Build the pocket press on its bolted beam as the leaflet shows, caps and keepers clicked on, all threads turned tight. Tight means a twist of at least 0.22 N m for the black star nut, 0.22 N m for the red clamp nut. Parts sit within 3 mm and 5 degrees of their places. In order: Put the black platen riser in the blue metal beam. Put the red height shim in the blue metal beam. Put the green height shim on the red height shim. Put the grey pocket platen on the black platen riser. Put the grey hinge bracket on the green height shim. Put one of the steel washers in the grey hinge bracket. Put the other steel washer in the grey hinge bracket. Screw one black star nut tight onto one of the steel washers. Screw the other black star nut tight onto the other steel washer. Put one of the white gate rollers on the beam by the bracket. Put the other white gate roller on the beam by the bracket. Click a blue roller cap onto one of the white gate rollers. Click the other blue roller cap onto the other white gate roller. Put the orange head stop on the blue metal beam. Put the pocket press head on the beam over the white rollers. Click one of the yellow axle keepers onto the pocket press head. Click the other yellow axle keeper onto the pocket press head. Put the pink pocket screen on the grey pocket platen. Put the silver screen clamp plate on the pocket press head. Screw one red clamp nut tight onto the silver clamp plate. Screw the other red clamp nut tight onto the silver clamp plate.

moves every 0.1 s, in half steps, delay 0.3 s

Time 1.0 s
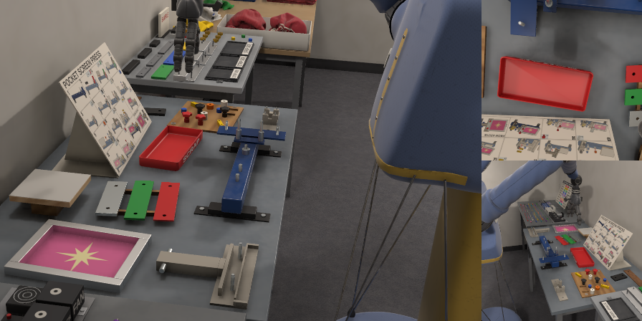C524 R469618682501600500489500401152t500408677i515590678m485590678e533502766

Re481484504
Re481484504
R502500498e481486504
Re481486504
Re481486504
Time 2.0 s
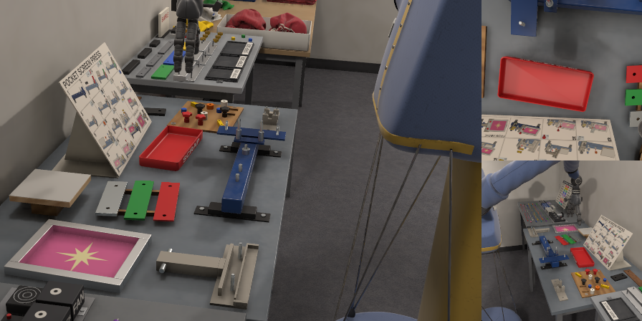C524 R469618682501600500489500401152t500408677i515590678m485590678e525492767

R502496496e486490500
Re488492501
hold
R502494498e494498501
hold
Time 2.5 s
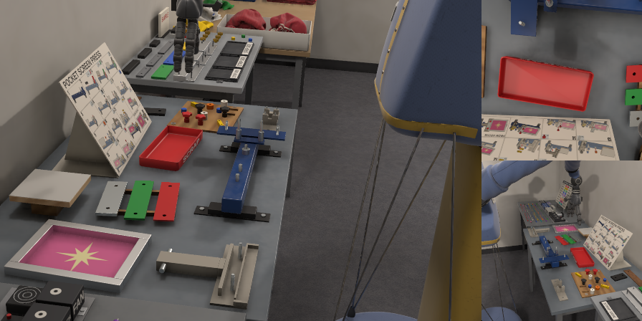C524 R469618682501600500489500401152t500408677i515590678m485590678e521487767

hold
hold
hold
hold
hold
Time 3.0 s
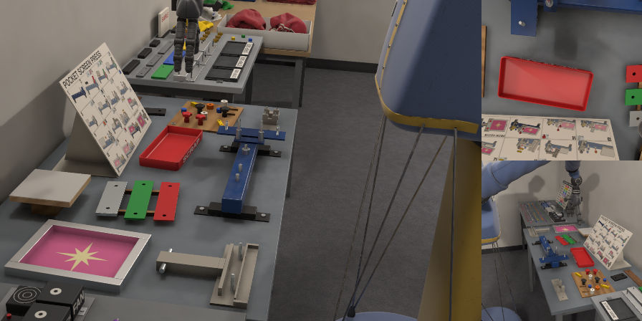C524 R469618682501600500489500401152t500408677i515590678m485590678e520486767

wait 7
R497504508500490500500t500501500i500499500m500499500
R492510521500476500500t500510500i500490500m500490500
R484520538500460500500t500512500i500488500m500488500
R478528552500446502500t500511499i500489499m500489499e506508521
R475532560500438502500t500508499i500490499m500490499e504526535
R477532562502436500500t500507500i500489500m500489500e501542544
